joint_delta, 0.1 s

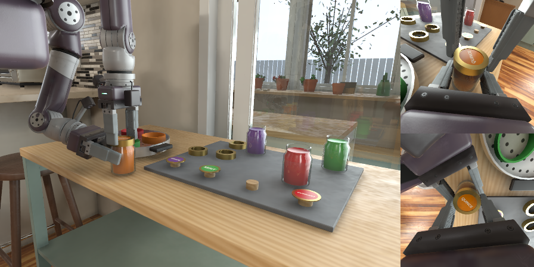R joints -24 56 -1 122 0 3 110, 364 -55 91, 0 0 -100, 100 7 0, 57. L joints -10 80 25 95 -58 -82 163, 363 -53 48, 30 -90 -31, -95 -32 1, 59. Torso joints 779. Base. Camera -83 -546 245, 83 51 -22, 52 -85 2

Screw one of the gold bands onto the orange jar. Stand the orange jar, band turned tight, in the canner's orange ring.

R499504496498516503772490 L498499500501503502499490 B500500500
